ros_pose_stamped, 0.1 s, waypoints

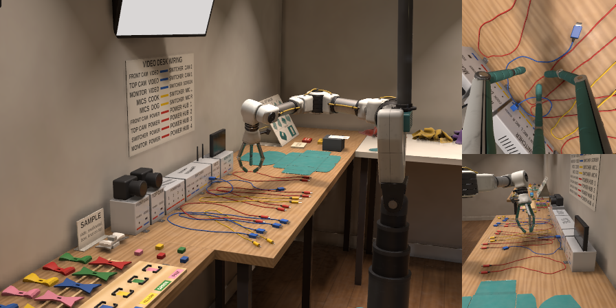R 631 -134 95, 12 -31 -94, -28 90 -33, 41, tips 0 -40 199, 17 10 200, -18 10 199. Base. Camera -155 2176 717, 35 -91 -22, -93 -36 0
pose: {position: {x: 0.6309, y: -0.1344, z: 0.0954}, orientation: {x: -0.149, y: 0.975, z: -0.162, w: 0.037}}
gripper: {position: 0.0408}
thumb: {thumb_x: 0.0000, thumb_y: -0.0402, thumb_z: 0.1991}
index: {index_x: 0.0171, index_y: 0.0103, index_z: 0.1997}
middle: {middle_x: -0.0176, middle_y: 0.0098, middle_z: 0.1995}
base: {forward: 0.0000, left: 0.0000, turn_left: 0.000}

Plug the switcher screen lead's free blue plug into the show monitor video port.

pose: {position: {x: 0.5650, y: -0.1476, z: 0.0792}, orientation: {x: 0.204, y: 0.977, z: -0.057, w: -0.006}}
gripper: {position: 0.0407}
index: {index_x: 0.0170, index_y: 0.0106, index_z: 0.1990}
middle: {middle_x: -0.0180, middle_y: 0.0104, middle_z: 0.1987}
base: {forward: -0.0004, left: -0.0008, turn_left: 0.000}
